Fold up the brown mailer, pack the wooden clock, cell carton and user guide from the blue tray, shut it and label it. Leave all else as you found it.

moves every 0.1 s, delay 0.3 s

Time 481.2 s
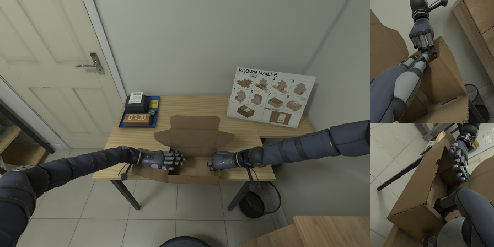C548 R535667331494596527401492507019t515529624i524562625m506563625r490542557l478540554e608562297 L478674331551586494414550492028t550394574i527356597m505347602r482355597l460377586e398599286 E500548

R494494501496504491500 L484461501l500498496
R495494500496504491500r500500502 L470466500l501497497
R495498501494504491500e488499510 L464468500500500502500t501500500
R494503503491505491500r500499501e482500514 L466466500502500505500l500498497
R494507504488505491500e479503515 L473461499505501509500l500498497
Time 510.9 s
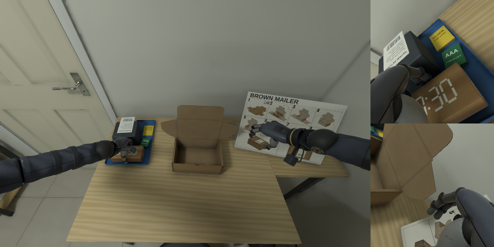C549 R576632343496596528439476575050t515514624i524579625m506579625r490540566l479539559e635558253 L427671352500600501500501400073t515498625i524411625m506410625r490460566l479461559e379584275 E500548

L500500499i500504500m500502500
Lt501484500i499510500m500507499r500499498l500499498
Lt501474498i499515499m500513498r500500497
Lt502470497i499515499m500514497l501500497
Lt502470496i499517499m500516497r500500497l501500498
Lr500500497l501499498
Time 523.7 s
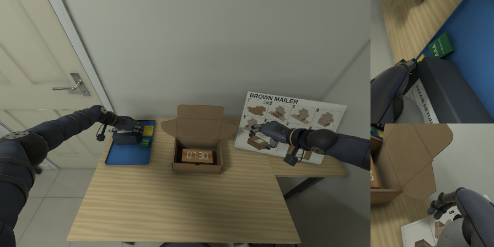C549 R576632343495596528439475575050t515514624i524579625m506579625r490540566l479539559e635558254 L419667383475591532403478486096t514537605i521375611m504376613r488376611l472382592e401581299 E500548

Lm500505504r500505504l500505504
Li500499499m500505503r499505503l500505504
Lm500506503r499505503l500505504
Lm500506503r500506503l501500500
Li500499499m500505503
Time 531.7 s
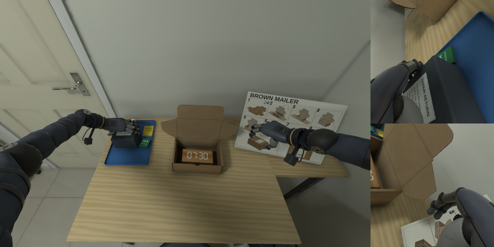C549 R576632343496596527439476575050t515514624i524579625m506579625r490540566l479539559e635558253 L417665377499596527401504486096t503526615i522372611m504377615r485371609l464379588e397586293 E500548

Lt497455507i500520510m497521504r500495496
Lt498460506i500521511m498526505
Lt500460507
Lm498527506
Lt501458509i500521512
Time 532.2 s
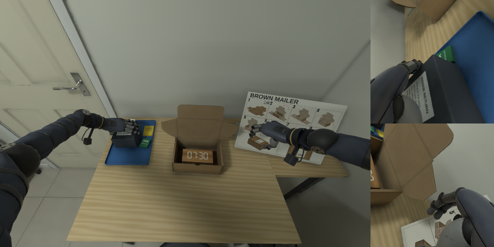C549 R576631343496596527439476575050t515514624i524579625m506579625r490540566l479539559e636558254 L416665377498596527401503484096t500517617i522369609m503373615r483362604l464379588e396585293 E500548

hold
L503499501
L503495501e498494501
L504490502
L504486502
L504482502
L503481501
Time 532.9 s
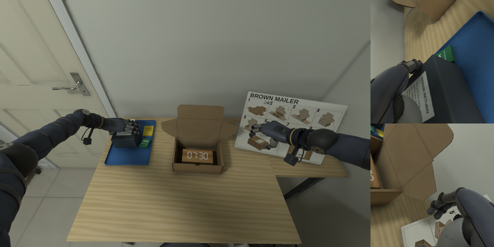C549 R576632343496596527439476575050t515514624i524579625m506579625r490540566l479539559e636558253 L416665376498596527401502484096t500517617i522370609m503373615r484361603l464379588e395584292 E500548

L501487500t503464507i498514507
R500500500 L500493500t506467507i498510505
Lt507468507
Lt507469506
Lm497521503
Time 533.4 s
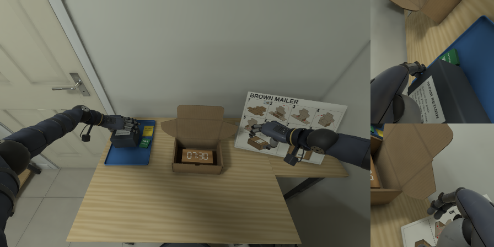C549 R576632343496596527439476575050t515514624i524579625m506579625r490540566l479539559e635558253 L416660376497596527401501485096t498509619i523380616m504380618r484361603l464379589e393581292 E500548

L502498499500499500500t506470506
L504499499500499502500
L504500499500500503500
L502500498500500503500
L501500498
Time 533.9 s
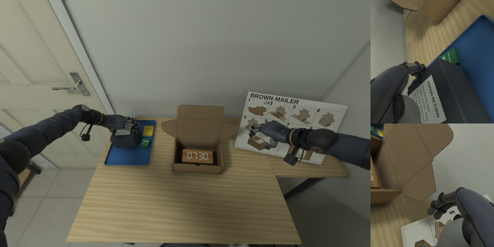C549 R576632343496596527439476575050t515514624i524579625m506579625r490540566l479539559e636558253 L416660376495596526401499486096t499509620i523379615m504379618r484361603l464379589e393581292 E500548

hold
hold
L500499499
Lt504478505i499508504m498516503
Lt501493502i500503501m499505501
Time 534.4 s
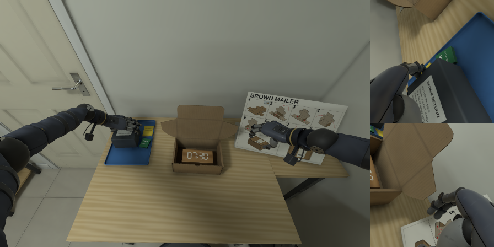C549 R576632343496596527439476575050t515514624i524579625m506579625r490540566l479539559e636558253 L417661376490596526401493486096t500509620i522379615m503379618r484361603l464379589e393580293 E500548

Lt500501500i500499500m500499500r500499499l500499499
R500499499 Lt500502498i500498498m500498498r500498498l499498498
Li500498498m500498498r500497497
Lt501500499l500501501
Lt504506499i500496497m500497497r501500498l503502502
Lt509511498i499498498m500498498r502507504l505501501
Lt511514496i499500499r503511507l505499499
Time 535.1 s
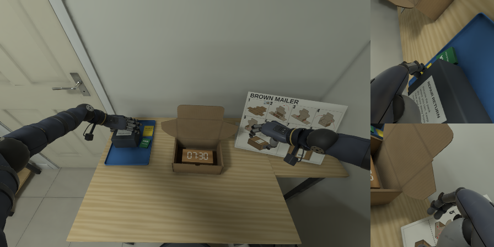C549 R576632343496596527439476575050t515514624i524579625m506579625r490540566l479539559e635558253 L417661376491596526401494486096t499512618i523377614m503377616r484359601l463378587e393580293 E500548

L500502500500500499500t509512496m501501500r502509507l503498498
L501503499t506508496i499502501r502509505l502498498
L501503499500501498500t504505497r501506503
L501502500r501505502
L501502501500501499500
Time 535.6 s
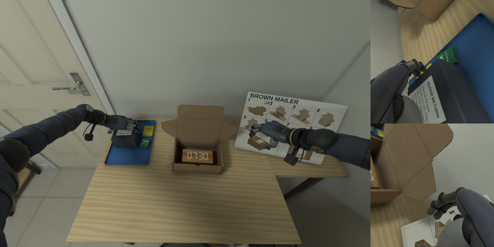C549 R576632343496596527439476575050t515514624i524579625m506579625r490540566l479539559e635558253 L417661376492596526401495486096t512527615i522375611m504375613r486369607l469380589e393581293 E500548

hold
hold
hold
Lt493500501i501507506m500506507r497501503l493500499
Lt485490506m499511507r497496499
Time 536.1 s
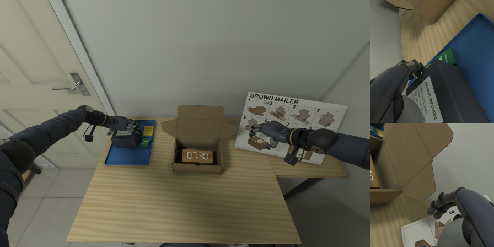C549 R576632343496596527439476575050t515514624i524579625m506579625r490540566l479539559e635558253 L418662376494596526401497487096t515530612i521376612m504376613r488375610l470379589e395582293 E500548

Lt486480509i501518508m499516506r497495498l494499498
Lt491475508i501506505m499510505r499493496
Lt499468506i500506504m500503504r499495497l498497496
R499500500 Lt503451505i499507504m500514504r499495498
L498502500t499451503i499518508m500520503r499496498
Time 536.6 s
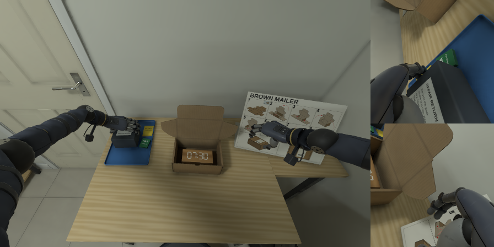C549 R576632343496596527439476575050t515514624i524579625m506579625r490540566l479539559e635558253 L418662377494596526401497487096t501518619i522383618m504385620r484370608l464381590e394582293 E500548

Lt500453503i500520509m500520503r500496498
Lt501455503m500521503r500496497
Lt503455503
Lm499521503
hold
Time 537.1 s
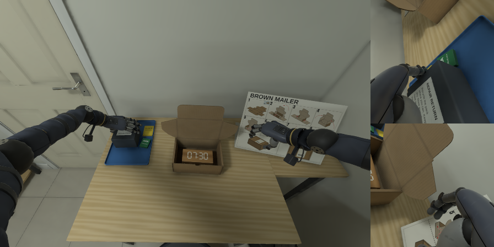C549 R576632343496596527439476575050t515514624i524579625m506579625r490540566l479539559e635558254 L418662376495596526401499486096t499512620i522377616m504382621r483362604l464380590e394582293 E500548

Li501497498
Li502492494
Lt504456503i503493495
Lt504460503i504493495m499526505
Lt504462503i505494495m498529506
Li504494494
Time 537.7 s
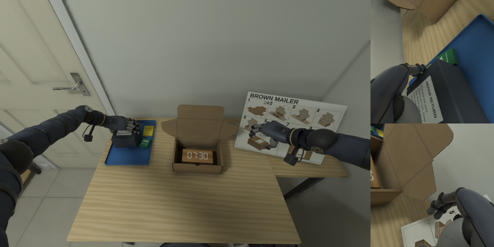C549 R576632343496596527439476575050t515514624i524579625m506579625r490540566l479539559e636558254 L417662376494596526401497486096t499508621i523371611m504378619r483361603l463380590e394582293 E500548

L503502501500501499500i500493494
hold
hold
hold
Lt489479499i498509509m500517506
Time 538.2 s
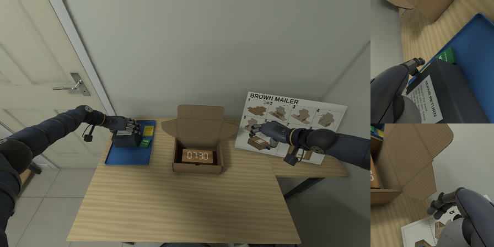C549 R576632343496596527439476575050t515514624i524579625m506579625r490540566l479539559e635558254 L417662376493596527401496486096t499508621i526362603m504377619r483361603l463380590e394581293 E500548

Lt489477499i497507507m500518506
Lt491475499i497516512m501517505
L502503502t498477504i499516511m500514504
Lt499482505i501517510
Lt498484506i501518509m498515505
Lm498514504
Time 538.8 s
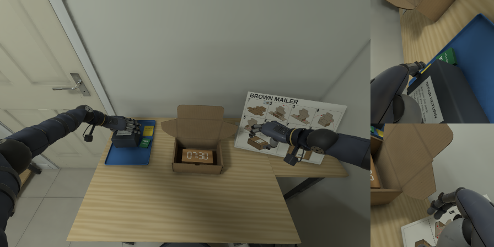C549 R576632343496596527439476575050t515514624i524579625m506579625r490540566l479539559e635558254 L417662377493596527401496486096t491506617i523370611m504378620r483361603l463380589e393581293 E500548

Lt499481506i501513507
Li501510505m497510503
Li500510505m497510503
L498505501
hold
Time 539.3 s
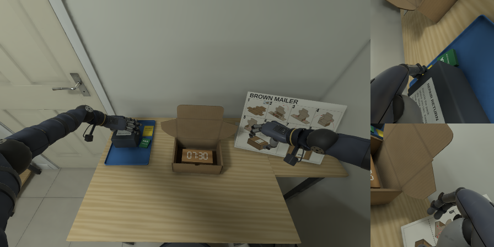C549 R576632343496596527439476575050t515514624i524579625m506579625r490540566l479539559e635558254 L417661377494596527401498486096t491511618i524380618m504382622r483361603l463380589e393581293 E500548

Lt499483504i500510505m498507502l500498498
Lt499494502i500503502m499502501l500499499
Lt500501500i500499500m500499500r500499499
Lt500501499i500497498m500498498r500498498l499499499
L499504501t500502499i500497498m500497498r500497496l499498497
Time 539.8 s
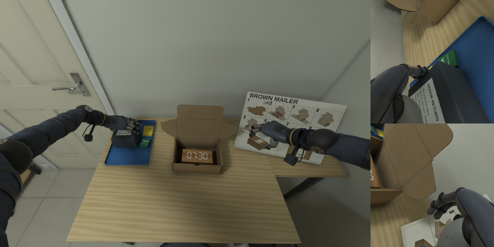C549 R576632343496596527439476575050t515514624i524579625m506579625r490540566l479539559e635558254 L418661377495596527401499486096t492512618i523379617m503383623r483361603l463380589e394582293 E500548

Lt500504499i500496497m500496497r500496495l498497496
Lt508510497i499495494m500493492r502499496l502497496
Lt515514495i498497494m500495493r503504500l504497496
Lt517510496i498498494m500500496r503510506l505498497
Lt513505498i499504501m500503500r502512508l504498497
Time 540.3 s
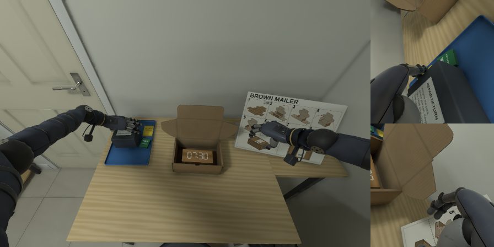C549 R576632343496596527439476575050t515514624i524579625m506579625r490540566l479539559e635558253 L418662376495596527401498487096t492516617i523375614m504378620r483357598l462378587e394582293 E500548

Lt509501500i500505504r501511509
Li500505505m500502501r501510507
Lt503500500r501507505l500499499
Ll500501501
Ll501502503
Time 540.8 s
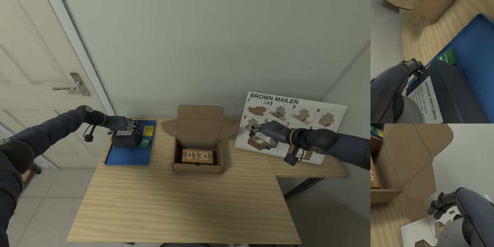C549 R576632343496596527439476575050t515514624i524579625m506579625r490540566l479539559e635558253 L418662376494596527401497487096t513528613i521377612m504377615r487372607l470377586e395582293 E500548

Lr500501501l501504504
Lt500500501l501504504
Ll501502502
Lt500500501
hold
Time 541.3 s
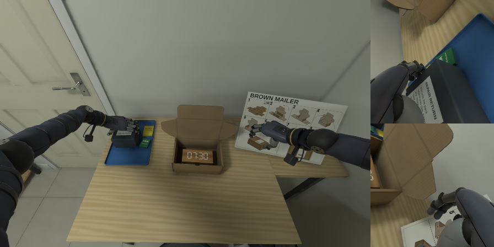C549 R576632343496596527439476575050t515514624i524579625m506579625r490540566l479539559e635558253 L418662376494596527401497487096t515529613i521378614m504378615r488377611l471381591e394582293 E500548

hold
L501500501498501500500
L502500502496501500500
L503499503496501499500
L503499503496501499500
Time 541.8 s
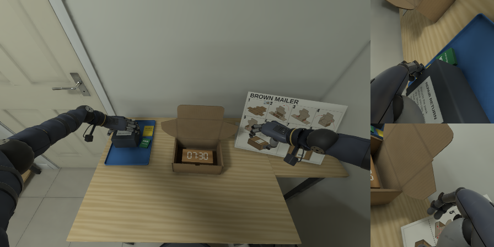C549 R576632343496596527439476575050t515514624i524579625m506579625r490540566l479539559e635558253 L418662376494596526401497487096t515528614i521378614m504378615r488378612l472383592e395582294 E500548

L502499502497501500500
L501500500
hold
hold
hold
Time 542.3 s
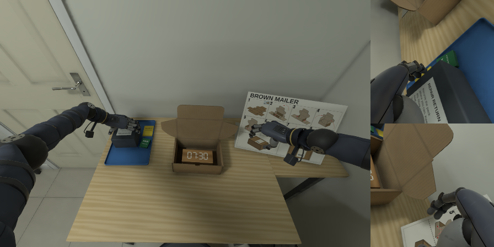C549 R576632343496596527439476575050t515514624i524579625m506579625r490540566l479539559e635558253 L419662377495598520401497489096t515528614i521378614m504378615r488378612l472383592e401582297 E500548

hold
Lt500494503i500509506m500509506r500509506l500509507
Lt500488507i500513508m500512508r500512508l500512509
Li500513508m500512508r500512508
Lt500495503i500502501m500505503r500502501
Lt501489503i500509503m500502499r500503501l499497498
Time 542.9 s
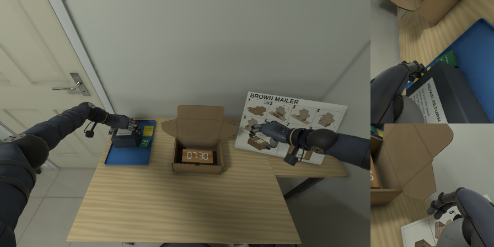C549 R576632343496596527439476575050t515514624i524579625m506579625r490540566l479539559e635558253 L419662377495598520401497489096t515525616i521383617m504382619r488382615l472389597e401582297 E500548

Lt502473507i499518505m500507500r500506502
Lt503461507i499525506m500512501r500507502
Lt503461507i499525506m500513502r500508503
Lt502456505i500529507m500518503r500509503l500501501
L499501500i500528507
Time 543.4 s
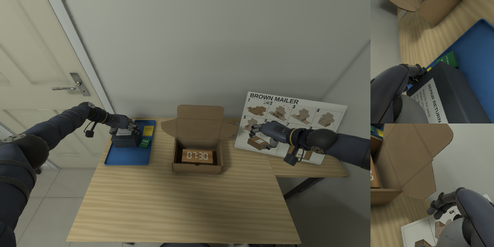C549 R576632343496596527439476575050t515514624i524579625m506579625r490540566l479539559e635558253 L419662377496598520401498490096t515520619i521387620m504387622r488386618l473396603e401582297 E500548

hold
L499500500m500518503
L499498500
L500494500
L500490500
L500485500
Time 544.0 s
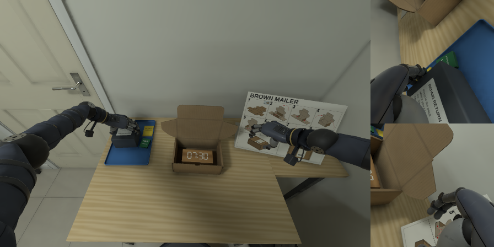C549 R576632343496596527439476575050t515514624i524579625m506579625r490540566l479539559e635558253 L419662377495598520401497490096t515518620i521387620m504387622r488386618l473398603e401582297 E500548

L500480500
L501478501t500455503
hold
L503480499
Le491489498
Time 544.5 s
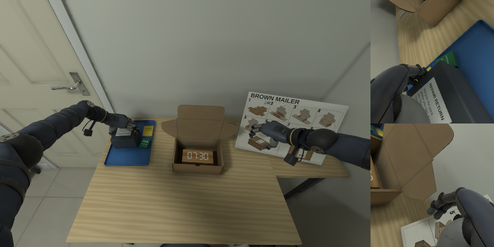C549 R576632342496596527439476575050t515514624i524579625m506579625r490540566l479539559e636557252 L419659376495598519401496490096t522518621i521386620m504387623r488387619l473398603e398580295 E500548

hold
Lt495457503m500518503
L502492499
hold
Lt495459503i500529507
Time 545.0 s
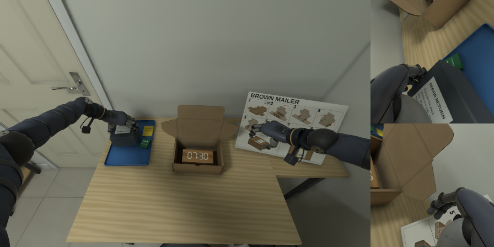C549 R576632342496596527439476575050t515514624i524579625m506579625r490540566l479539559e636558252 L419656376495598520401497489096t523517621i521386620m504387623r487387619l473398603e396577295 E500548

hold
hold
L501489497t495461504i500528508m500517503
hold
hold
